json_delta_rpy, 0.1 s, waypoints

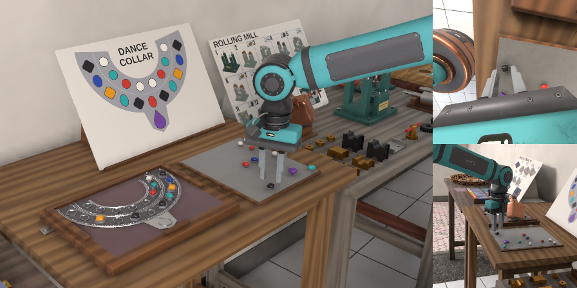R 632 101 863, 0 0 -100, 100 6 0, 26. Camera 255 1126 1450, 40 -81 -43, -89 -45 1

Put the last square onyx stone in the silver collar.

{"arm": {"position": {"x": 0.6, "y": -0.4, "z": -16.8}, "rotation": {"roll": 0.0, "pitch": 0.0, "yaw": 0.4}}}
